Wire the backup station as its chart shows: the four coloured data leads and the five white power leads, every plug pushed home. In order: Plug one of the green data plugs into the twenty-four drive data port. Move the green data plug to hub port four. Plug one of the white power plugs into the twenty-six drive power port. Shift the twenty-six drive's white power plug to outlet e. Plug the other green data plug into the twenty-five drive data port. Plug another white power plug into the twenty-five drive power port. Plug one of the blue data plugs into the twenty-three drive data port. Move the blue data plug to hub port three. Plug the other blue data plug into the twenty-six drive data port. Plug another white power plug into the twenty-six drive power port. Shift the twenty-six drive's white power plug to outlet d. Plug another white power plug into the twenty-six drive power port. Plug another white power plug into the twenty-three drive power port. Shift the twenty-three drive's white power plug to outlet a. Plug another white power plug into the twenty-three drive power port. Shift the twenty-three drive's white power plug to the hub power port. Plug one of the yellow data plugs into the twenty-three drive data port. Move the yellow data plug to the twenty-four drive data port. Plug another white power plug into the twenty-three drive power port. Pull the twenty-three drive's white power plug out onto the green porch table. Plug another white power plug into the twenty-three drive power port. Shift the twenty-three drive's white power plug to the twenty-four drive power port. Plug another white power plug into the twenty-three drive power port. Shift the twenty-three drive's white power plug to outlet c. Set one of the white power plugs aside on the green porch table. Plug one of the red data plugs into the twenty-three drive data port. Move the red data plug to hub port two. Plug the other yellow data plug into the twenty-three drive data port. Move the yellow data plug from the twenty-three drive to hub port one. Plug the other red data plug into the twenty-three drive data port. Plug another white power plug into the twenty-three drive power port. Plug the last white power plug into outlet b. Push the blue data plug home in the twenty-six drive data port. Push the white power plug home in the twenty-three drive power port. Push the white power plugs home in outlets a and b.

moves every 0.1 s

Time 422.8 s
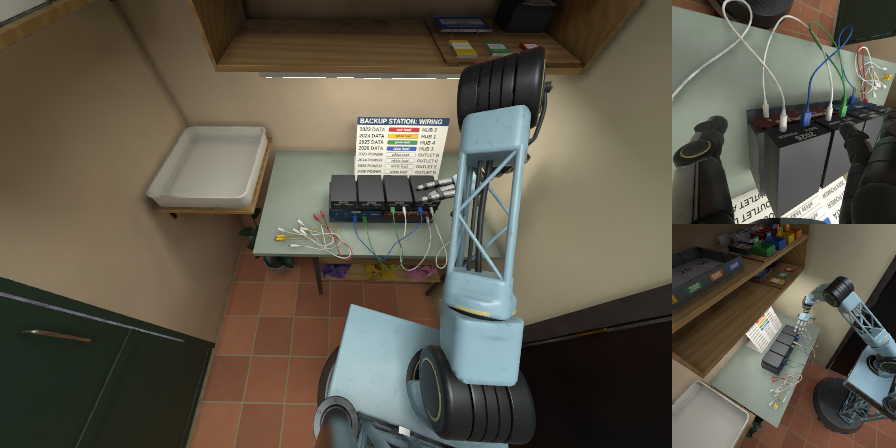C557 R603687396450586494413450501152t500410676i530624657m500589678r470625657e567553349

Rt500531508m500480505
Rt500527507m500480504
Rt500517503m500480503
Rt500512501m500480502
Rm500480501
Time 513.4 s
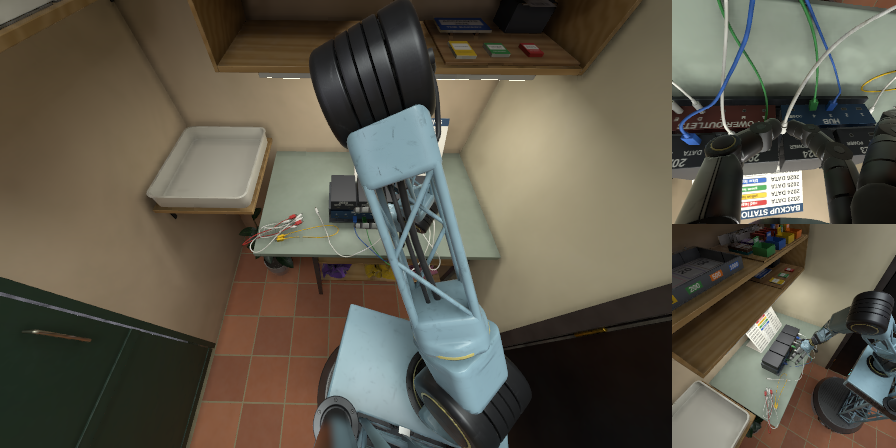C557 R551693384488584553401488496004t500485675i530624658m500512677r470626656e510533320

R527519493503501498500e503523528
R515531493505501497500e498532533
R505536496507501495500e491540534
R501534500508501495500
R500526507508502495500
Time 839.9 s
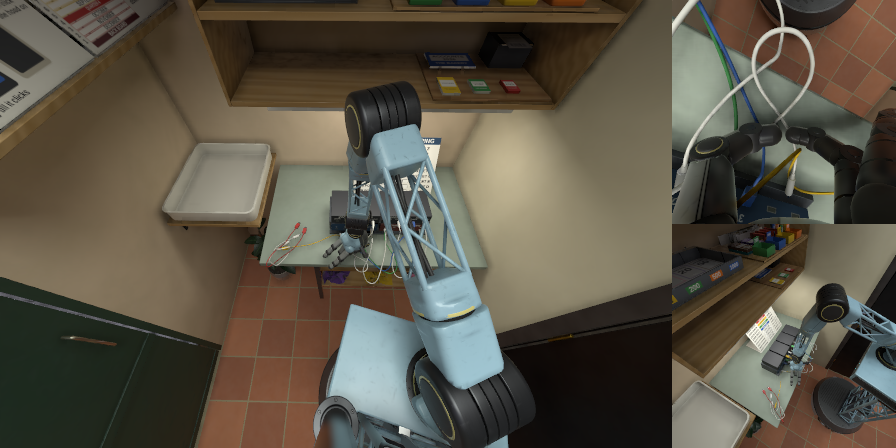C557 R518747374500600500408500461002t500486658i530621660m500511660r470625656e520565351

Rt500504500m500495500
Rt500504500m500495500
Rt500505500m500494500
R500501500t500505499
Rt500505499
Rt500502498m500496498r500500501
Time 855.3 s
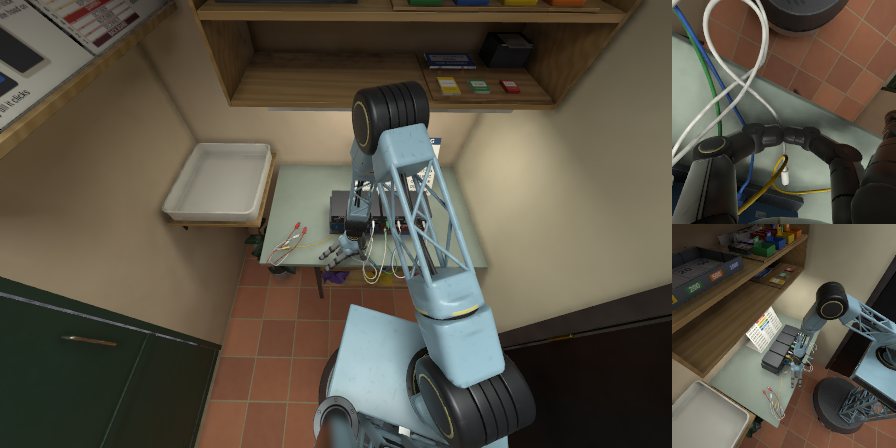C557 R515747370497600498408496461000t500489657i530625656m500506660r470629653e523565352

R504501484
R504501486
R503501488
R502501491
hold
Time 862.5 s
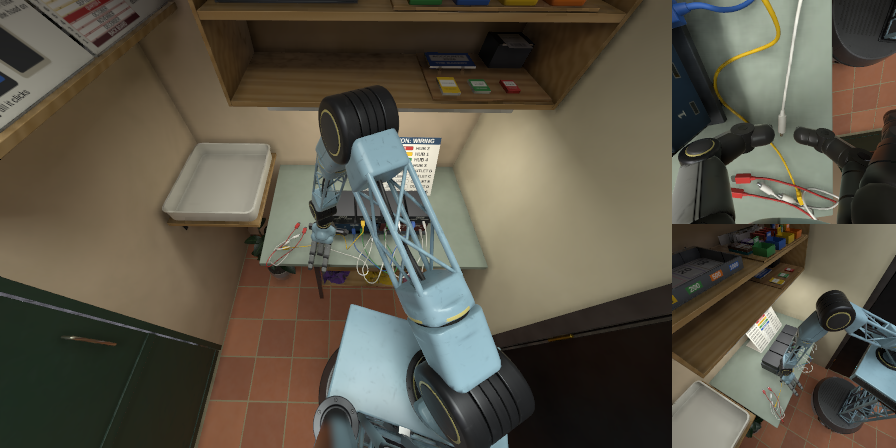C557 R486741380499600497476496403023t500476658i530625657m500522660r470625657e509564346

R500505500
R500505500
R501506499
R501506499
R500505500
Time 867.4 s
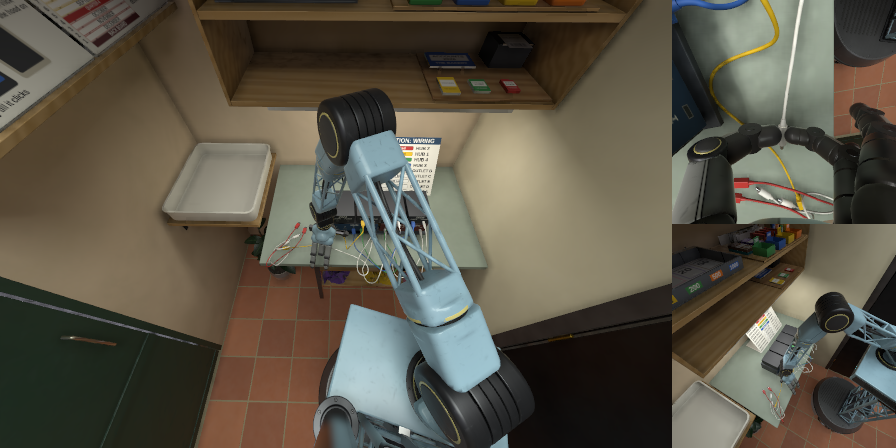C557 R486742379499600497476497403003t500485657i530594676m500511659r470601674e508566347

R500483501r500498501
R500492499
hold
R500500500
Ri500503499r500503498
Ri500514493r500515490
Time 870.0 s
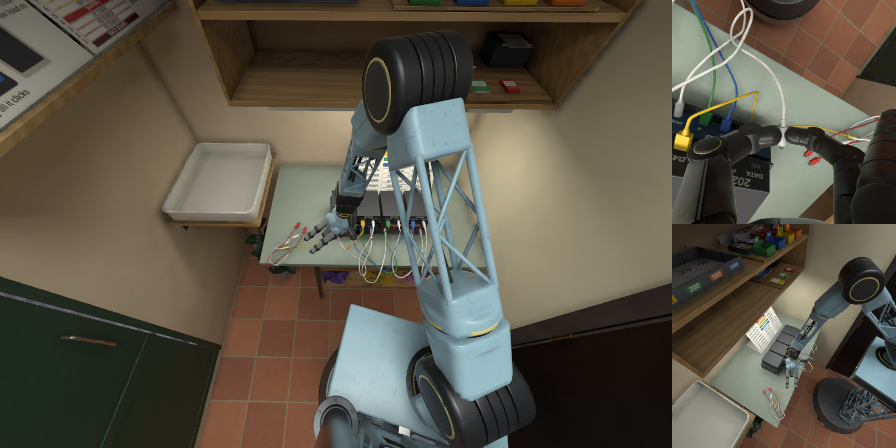C557 R502716378487599499408488464003t500485657i530623658m500511659r470626656e526542336

R531498510497527498500
R527502514498524497500
R519508517499520497500e488510505
R511512520499516498500e485515508
R505514520499509498500e488517511
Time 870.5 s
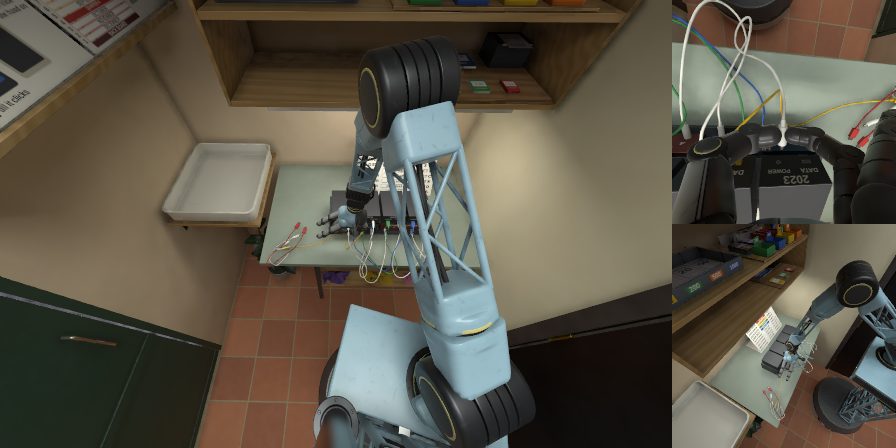C557 R512719386490600500400490501003t500485657i530623658m500511659r470626656e524544338

R502513519e494516511
R500508511e498510507
Re499504502
R500499500
hold
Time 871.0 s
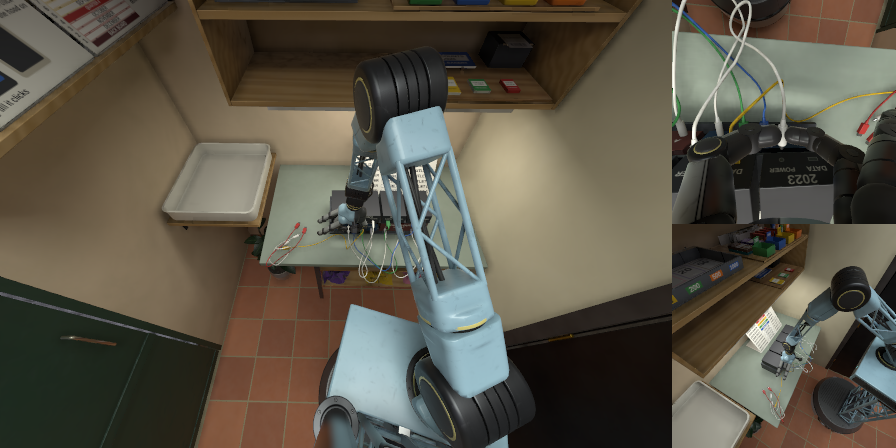C557 R512722390491600500400491501003t500485657i530624658m500511659r470626656e522549341

hold
hold
hold
R500502510
R500504518499499501500
R500504515
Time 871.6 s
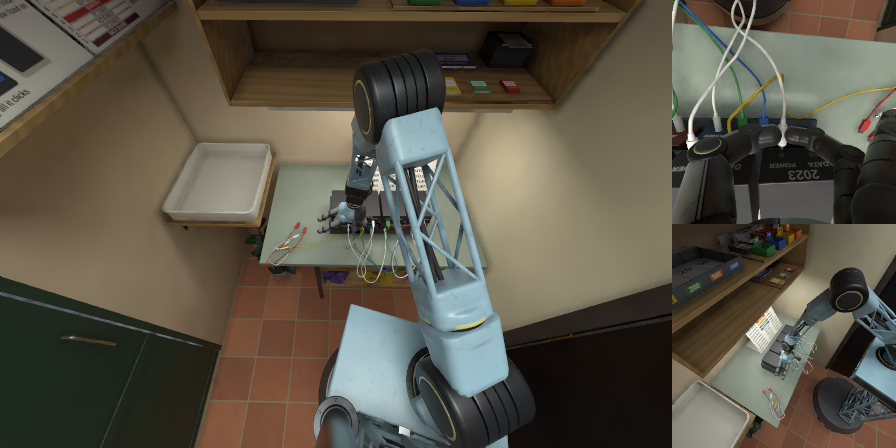C557 R512722393491600500400491501003t500485657i530624658m500511659r470626656e523551343

R500502506499500500500
hold
hold
R501500500
hold
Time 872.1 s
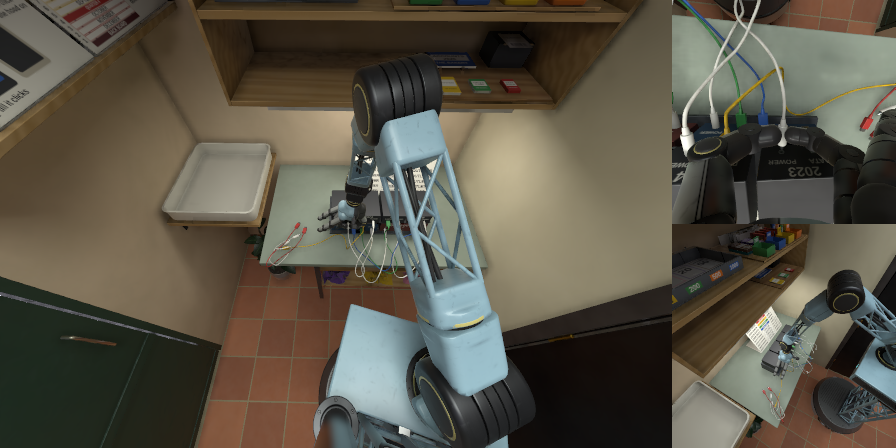C557 R512723395491600499400491501003t500485657i530624658m500511659r470626656e522552343

hold
hold
hold
R500499501498500500500
R500499502496500500500
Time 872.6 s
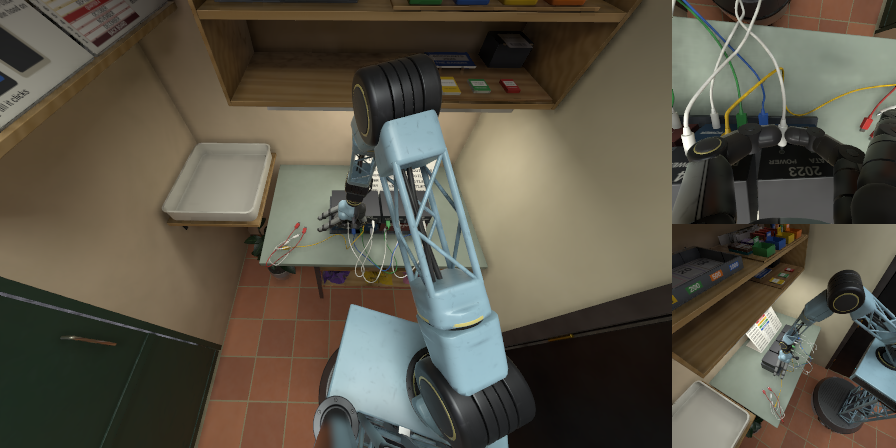C557 R512723395491600497400491501003t500485657i530624658m500511659r470626656e522552344

R500499504
R501500505
R501499505
R501500505e496503501
R500501506
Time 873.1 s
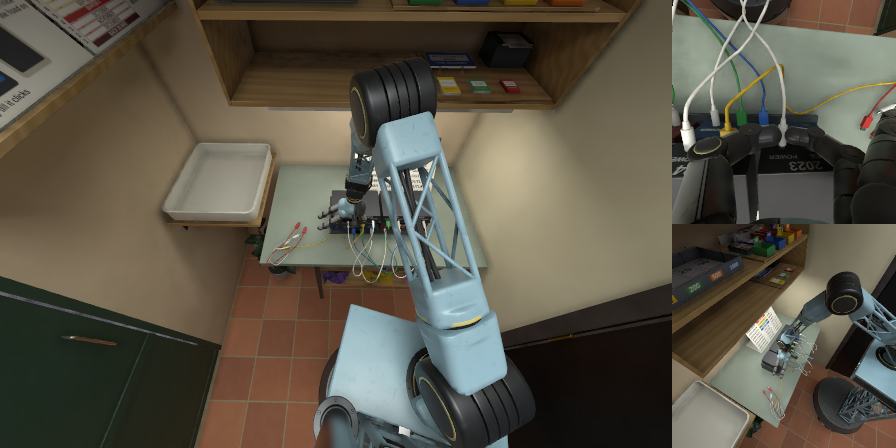C557 R512723397491599495400491501003t500485657i530624658m500511659r470626656e521554344

R500501507
R501501508
R501501509
R500500510
R501501510
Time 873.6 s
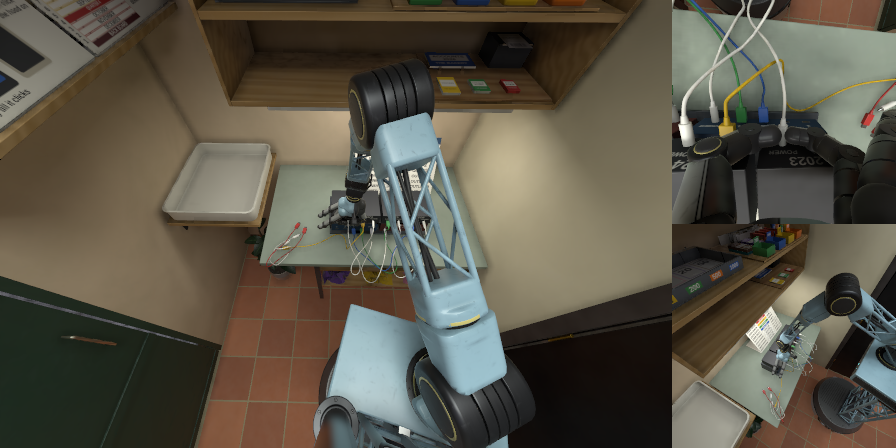C557 R512723398491599495400491501003t500485657i530624658m500511659r470626656e521554345

hold
R501500508
R501500506
R500500504
R500500502
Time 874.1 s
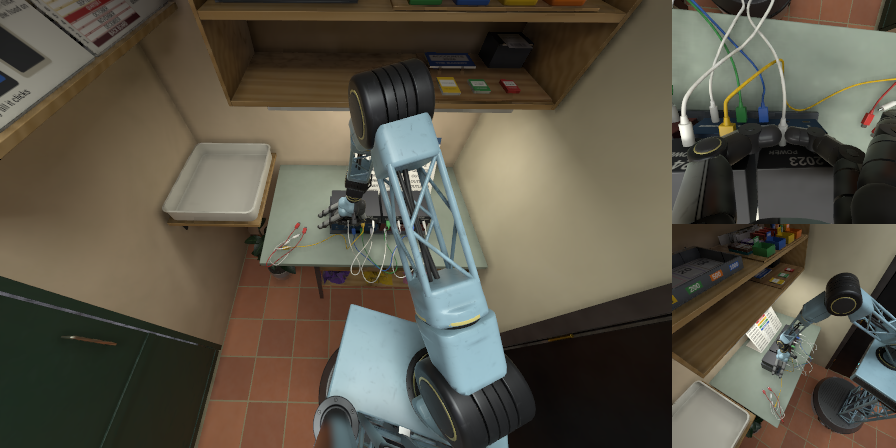C557 R512723398491600496400491501003t500485657i530624658m500511659r470626656e521554345

R501500501499500500500
hold
hold
Rt500512493m500480488
R501501501t500503499i500501499m500495498
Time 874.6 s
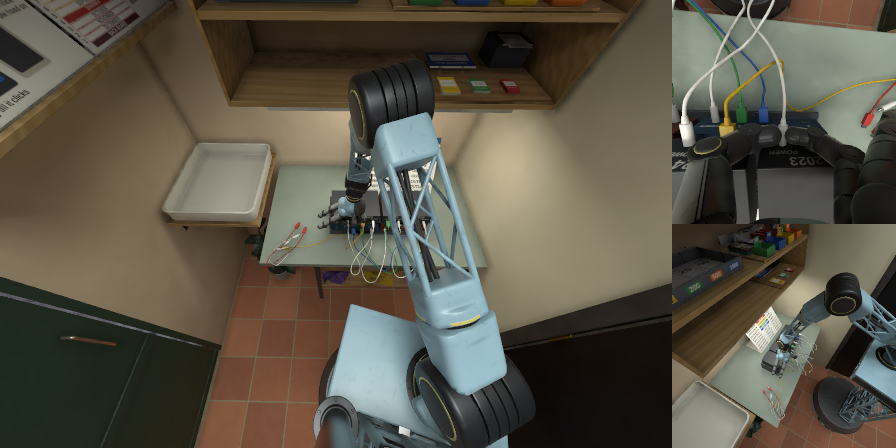C557 R512723398491599495400491501003t500485657i530624658m500511659r470626656e521554345

Rt500499500i500501500m500499500
Rm500501500
Rt500499499
Rt500499499m500500499
Rt500496500m500503500
R500500500t500491501m500509500
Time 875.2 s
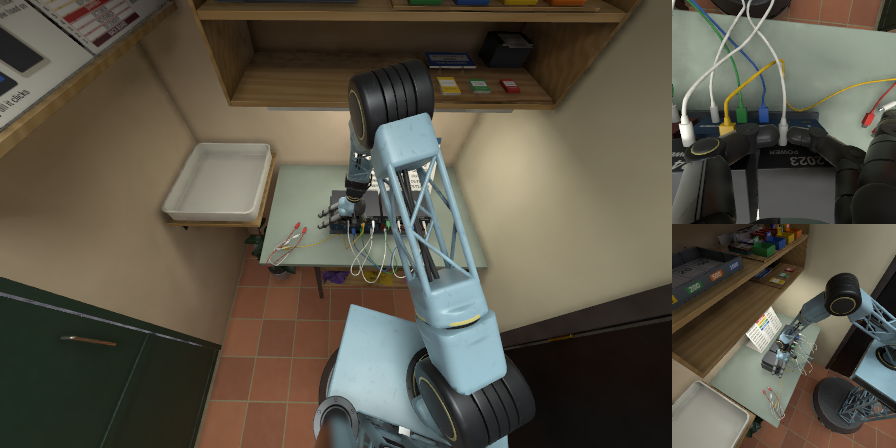C557 R512723398491599495400491501009t500482657i530624658m500514660r470626656e521554345

Rt500489502m500511500r500499501
Rt500490501i500501499m500508500
Rt500493501m500503500
Rt500494501
Rm500499500
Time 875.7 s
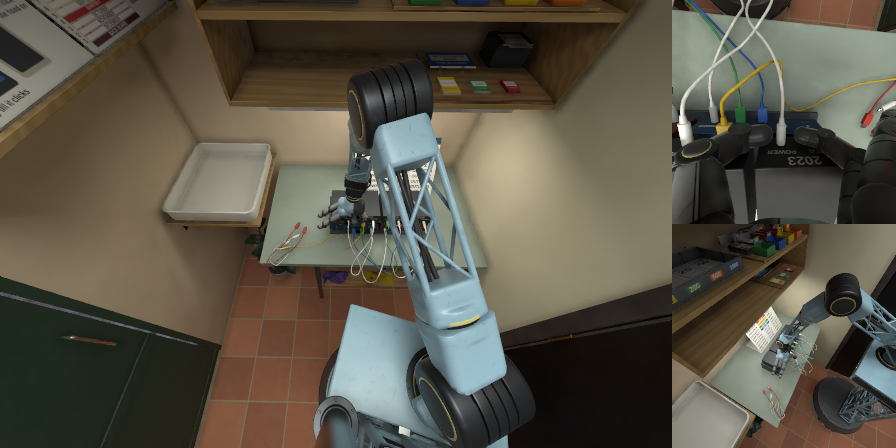C557 R512723398491599495400491501026t500474657i530623659m500523660r470625657e520554344

Ri500502498
hold
R503498500t500497502
R503494499
R503488497t500498502i500503497
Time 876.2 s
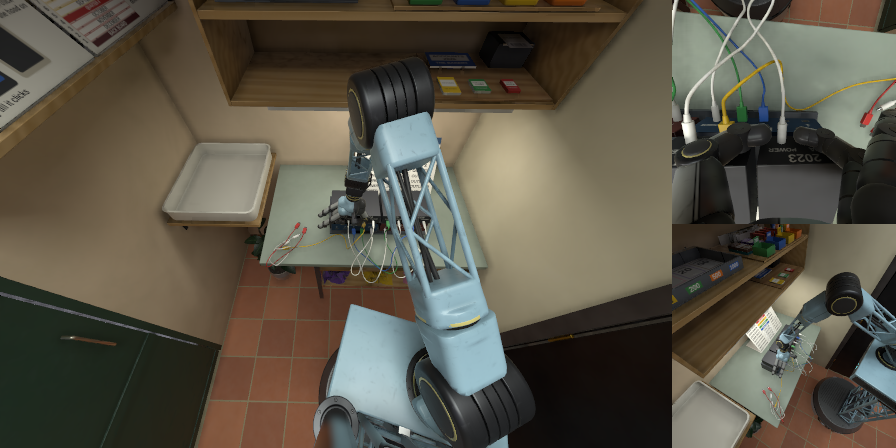C557 R512721398492599495400492501027t500472658i530623659m500522660r470625657e520553344

R503483496t500499501
R502476495t500503500
R502476495t500505499
R501484497
hold
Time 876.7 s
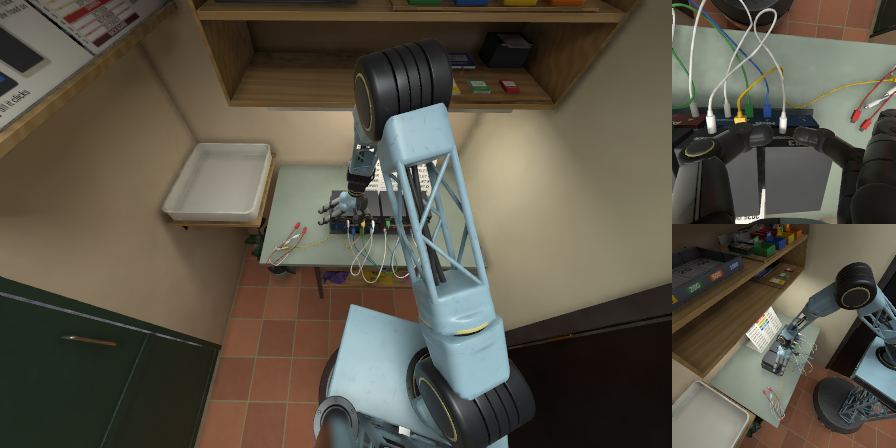C557 R513712396491599495400491501024t500475658i530622659m500522660r470625657e522546339

hold
hold
Rt500500501m500501502
Rt500490510m500511510
Rt500469519m500534519
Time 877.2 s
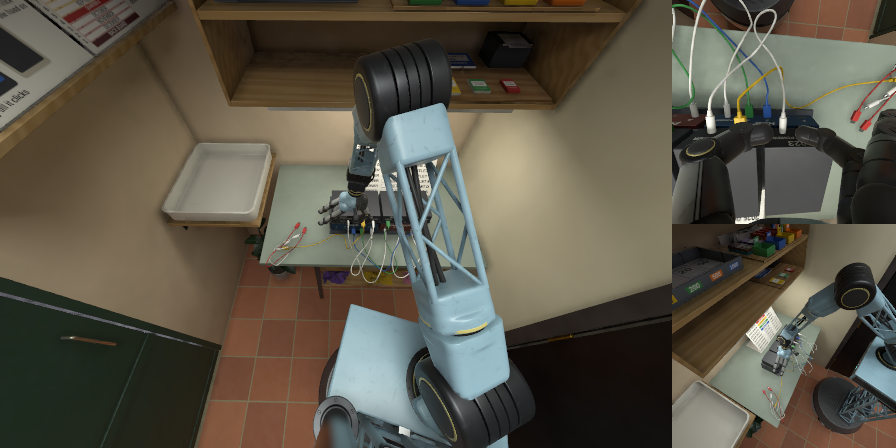C557 R513712396491599495400491501033t500472663i530622659m500528666r470625657e522546338

Rt500444519m500554518
Rt500443509m500551509
Rt500461501
Rt500478496m500519497
Rt500490497
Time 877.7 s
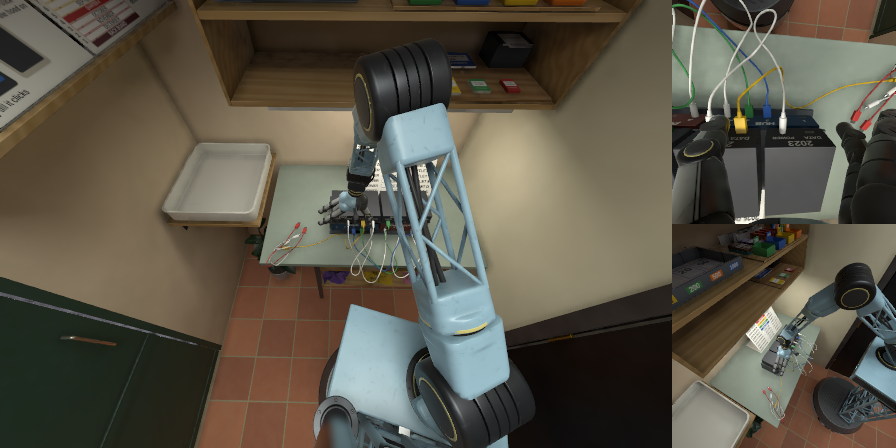C557 R513712396491599495400491501152t500410677i530622659m500587679r470625657e522546339

hold
Rt500501497m500501498
Rt500504501m500487504
Rt500527508m500480506
Rt500530508m500480505
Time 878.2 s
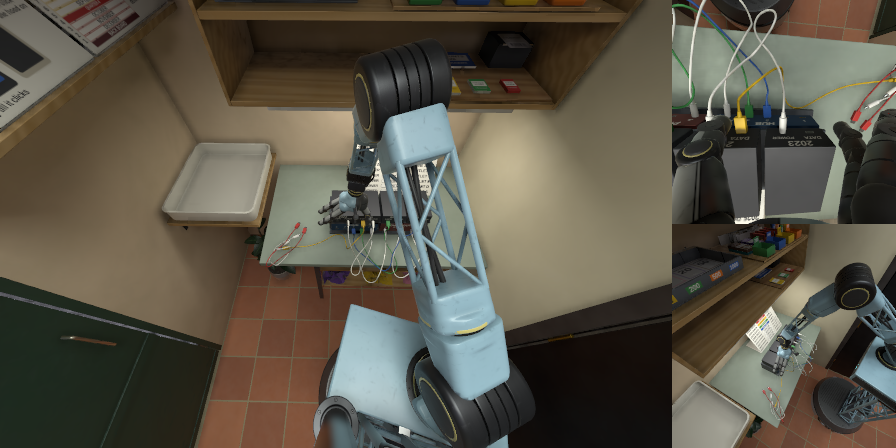C557 R513712396491599495400491501134t500420680i530622659m500577682r470625657e522546339

Rt500527507m500480504
Rt500517503m500480503
Rt500512501m500480502
Rt500510500m500480501
Rt500509499m500485499
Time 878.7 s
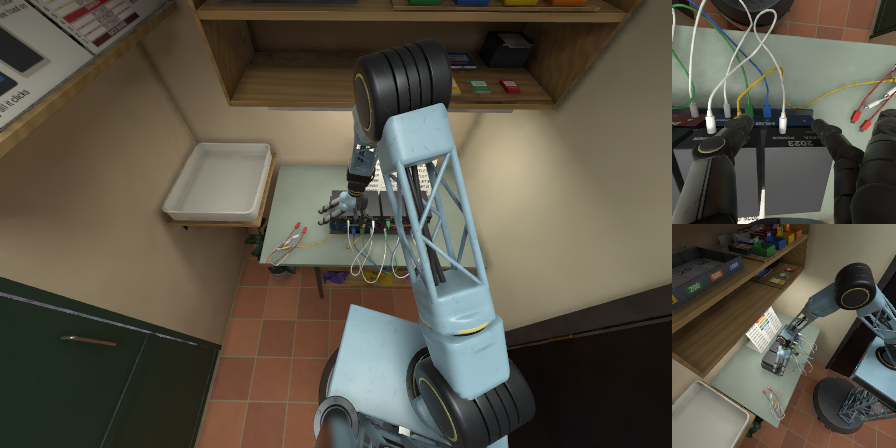C557 R513712396491599495400491501080t500445684i530622659m500548686r470625657e522546339

Rt500510499m500489499
Rt500511497m500492498
Rt500512497m500493498
Rt500512496m500494498
R500499499501500500500t500524494m500480495
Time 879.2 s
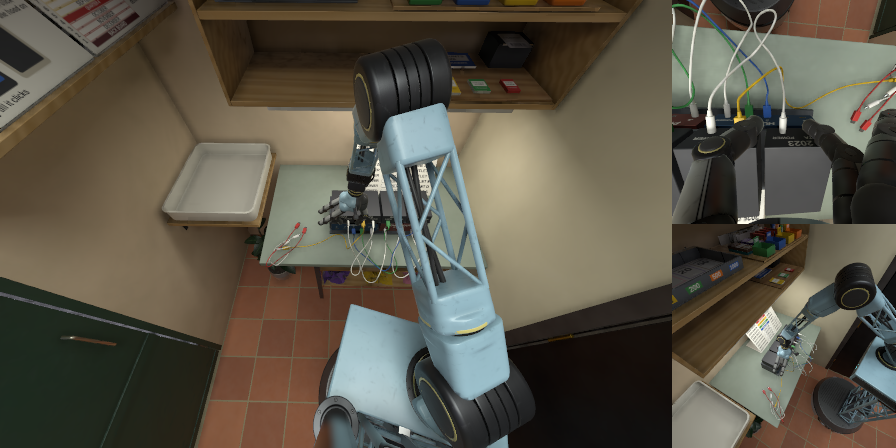C557 R513712396491599495400491501052t500461681i530622659m500536683r470625657e522546339

R500499498505500498500t500517495m500486495
R500498496510499496500t500511496
R499498494514499494500
R499497492517499493500t500501499
R500497492520499493500
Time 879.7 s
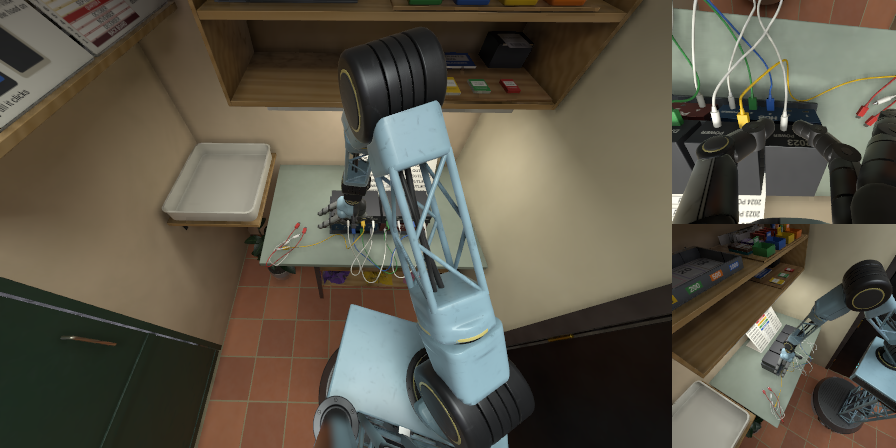C557 R513711394499599516400499499024t500475676i530622659m500522678r470625657e517541332

R501498492521498494500
R501501493521498495500
R500505495520499497500e493503499
R499508497519499499500e501508510
R499509499519499500500e506513517
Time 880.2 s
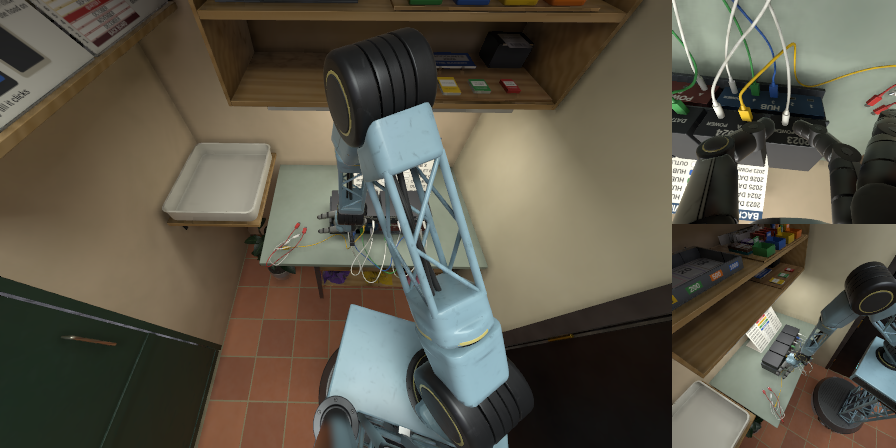C557 R513712392504589545400505498024t500475676i530622659m500522678r470625657e512540329

R499509499519499502500e507518521
R498510499518499504500
R498509500516499505500
R499508501514500505500
R500508501511500504500
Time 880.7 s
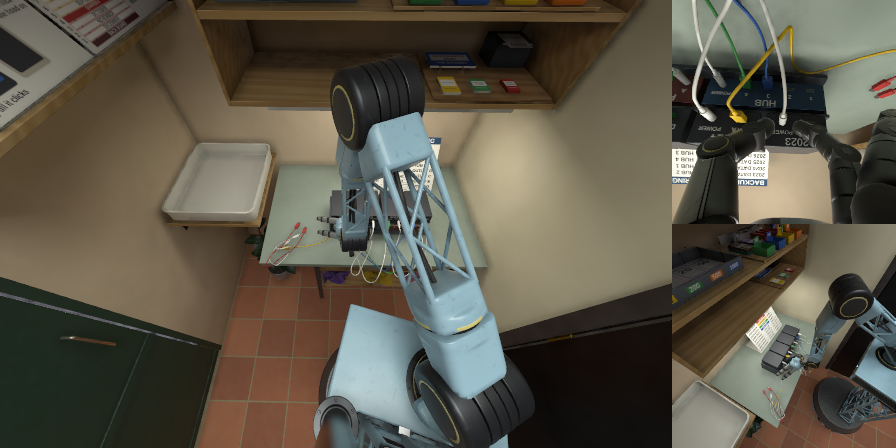C557 R512716393499571570400499499024t500475676i530622659m500522678r470625657e514551339

R500509502507500503500
R500511503
R501510504
R500505502501500500500
hold
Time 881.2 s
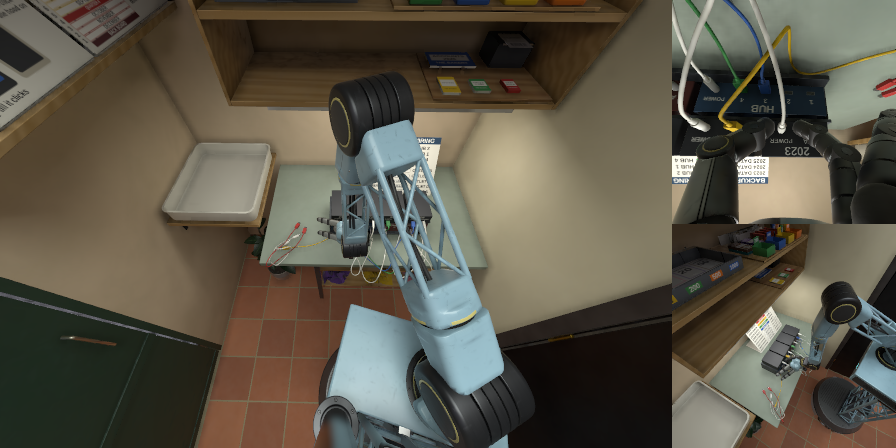C557 R512720394497568573400498499024t500475676i530622659m500522678r470625657e513558344

hold
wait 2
R501500501t500503500i500502498m500497500
R502500501t500505500m500495500
Rt500505500m500495500
Rt500505500i500503497m500495500
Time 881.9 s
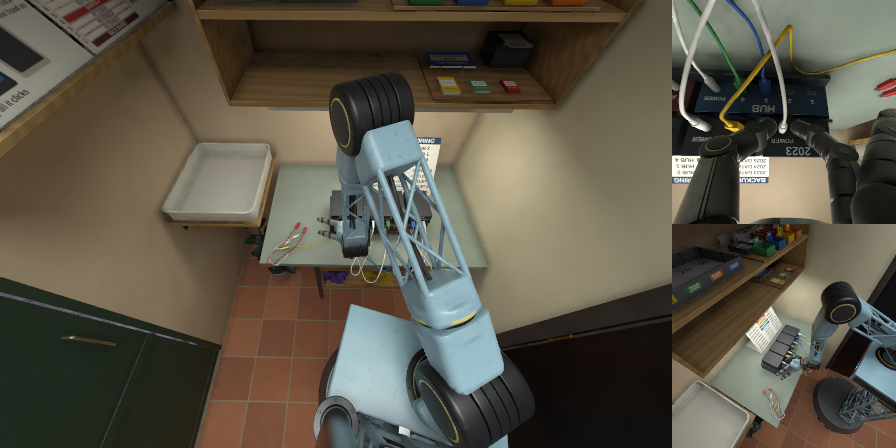C557 R512720395497568573400498499017t500479676i530621660m500519678r470625657e513558344

Rt500505500m500495500
Rt500505500m500495500
Rt500501500m500495500
Rt500501499m500499499
Rt500512495i500502498m500482492r500496503
Rt500524489i500498501m500466481r500493506
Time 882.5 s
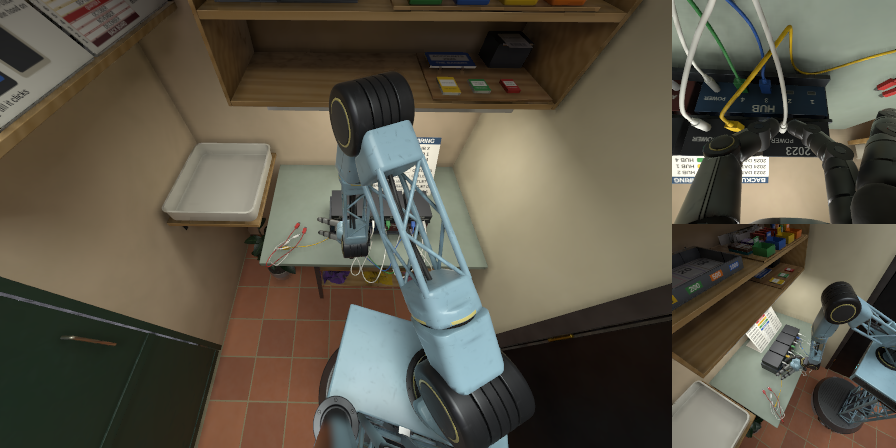C557 R512720395497568573400498499008t500482676i530621661m500514678r470624657e513558344

Rt500531483i500495504m500456471r500493506
Ri500493505m500457472r500492506
R500500499t500530484i500495504r500492506
Ri500497502r500492506
Ri500507495r500509493
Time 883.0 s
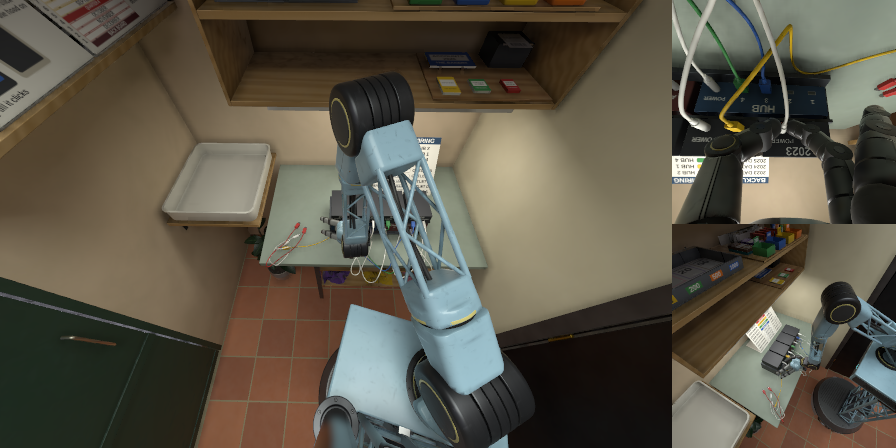C557 R512720395497568573400498499004t500485675i530609670m500513677r470612667e513558344

Ri500507495r500514489
hold
Ri500507495
Ri500507494
hold
Ri500506494
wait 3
R500500497
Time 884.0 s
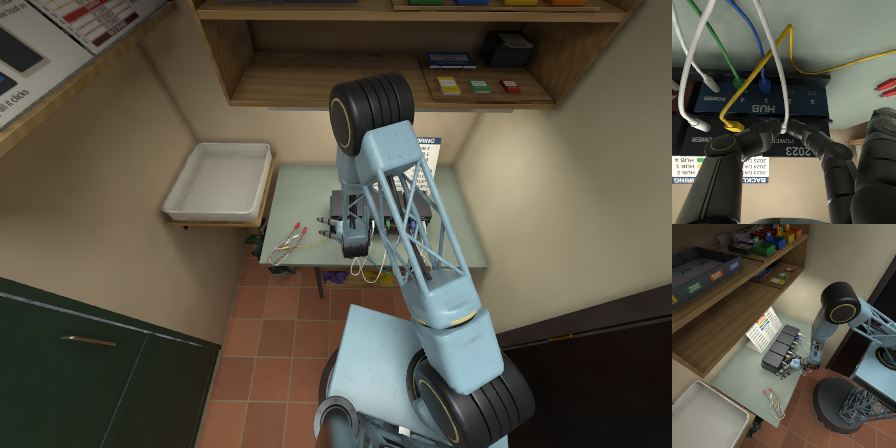C557 R512720395497568573400498499004t500485675i530618663m500513677r470626656e513558344

R500500494
R500500491
R500499488
R500499486
R500499487
